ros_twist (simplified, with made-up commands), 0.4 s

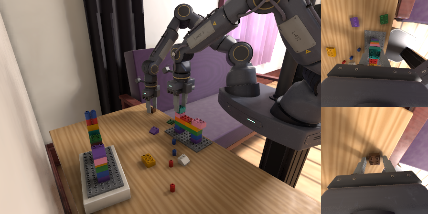R 476 -332 21, 0 0 -100, -75 -67 0, 50. L 419 -88 124, 0 0 -100, -94 -33 0, 31. Base. Camera 721 558 455, -29 -86 -42, -95 32 -1

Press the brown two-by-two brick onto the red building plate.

right_twist: {linear: {x: 0.001, y: 0.000, z: -0.008}, angular: {x: 0.01, y: 0.00, z: 0.00}}
right_gripper: {position: 0.010}
left_twist: {linear: {x: 0.000, y: 0.000, z: -0.024}, angular: {x: 0.00, y: 0.00, z: 0.00}}
left_gripper: {position: 0.000}
cmd_vel: {linear: {x: 0.000, y: 0.000}, angular: {z: 0.000}}
